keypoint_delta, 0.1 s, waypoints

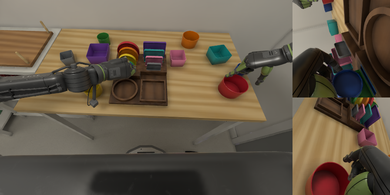R 393 416 320, -2 100 -3, -94 0 33, 71, tips 15 -12 123, 15 104 124, 6 44 74, -10 40 66, -21 39 59. L -92 416 386, 4 51 86, -100 0 5, 36, tips 15 -12 124, 15 -82 125, 6 -45 62, -10 -42 56, -22 -41 51. Base. Head -1 61. Camera 509, 0 87 49, 100 0 0

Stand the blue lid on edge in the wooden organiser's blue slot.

R497500500498500502506501498t500501501i500502499m500500500r500500500l501499499 L500499500514500499486500501t502487499i501513499m500500500r501501500l501501501 B500500500 E501500
